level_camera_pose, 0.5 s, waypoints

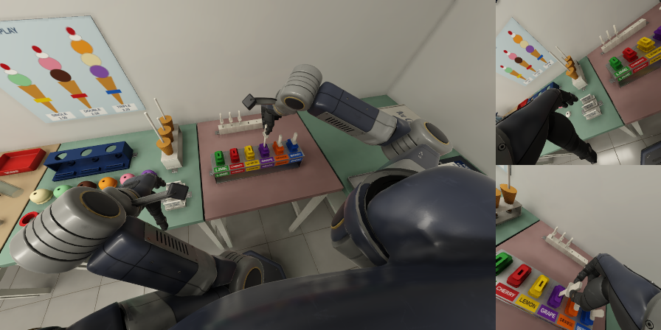R 63 393 431, -3 100 0, -21 -1 98, 5, tips 15 31 124, 16 58 126, 6 45 63, -10 43 56, -22 42 51. L -217 396 160, 0 100 0, 36 0 -93, 96, tips 15 12 123, 21 -106 124, 4 -106 125, -13 -107 122, -28 -104 102. Base. Camera 1421, 0 82 57, 100 0 0
R516598358497600500479499598005t500500500i500500500m500500500r500500500l500500500 L446599290500600500536500407096t500500500i500500500m500500500r500500500l500500500 B500500500

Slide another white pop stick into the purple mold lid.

R516609358496600500478500598000t501511497i501490497r501500500
